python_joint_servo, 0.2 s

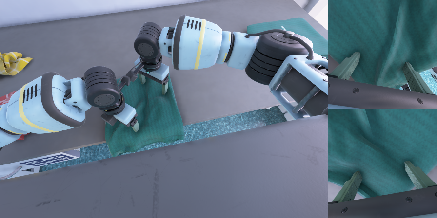R joints 103 15 -87 81 74 -86 -72, 537 -42 773, 0 1 -100, 67 74 1, 90. L joints 89 29 -78 115 64 -98 39, 407 84 773, 1 -1 -100, -68 -73 0, 90. Torso joints 371. Base. Head -12 63. Camera 189 -13 1252, 44 -9 -89, -20 -98 0
right.servo_j([1.797, 0.267, -1.514, 1.417, 1.297, -1.502, -1.251])
right.gripper.move(0.090)
left.servo_j([1.556, 0.498, -1.361, 2.015, 1.118, -1.703, 0.681])
left.gripper.move(0.090)
torso.move(0.371)
base.move(0.000, 0.000, 0.000)
head.move(-0.202, 1.100)

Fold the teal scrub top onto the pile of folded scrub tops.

right.servo_j([1.830, 0.286, -1.485, 1.466, 1.321, -1.543, -1.224])
left.servo_j([1.552, 0.499, -1.361, 2.012, 1.121, -1.698, 0.677])
